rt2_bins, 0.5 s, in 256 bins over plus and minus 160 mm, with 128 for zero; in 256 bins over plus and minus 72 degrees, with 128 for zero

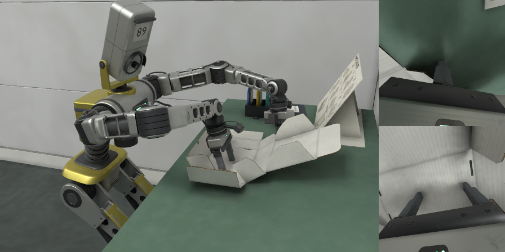R 449 -45 17, 27 0 -96, 1 -100 0, 99. L 599 177 20, 16 -21 -97, 82 -52 25, 0. Base. Camera 750 -1189 661, -33 86 -39, 94 34 -4

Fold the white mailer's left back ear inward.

0 128 128 128 128 128 128 25 75 109 168 119 103 98 255 128 128 128
